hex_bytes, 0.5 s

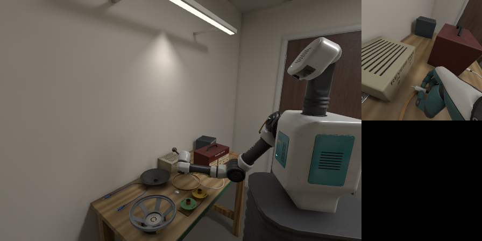R 17 619 1082, -33 91 24, 66 4 75, 1, tips 18 35 106, 19 56 108, 7 45 63, -10 43 56, -22 42 51. Base. Camera 646, 0 22 98, 100 0 0

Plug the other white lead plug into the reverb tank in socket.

8D17EA87E7AB8107CEFFF800800800800800800800800800800800800800800800800800800
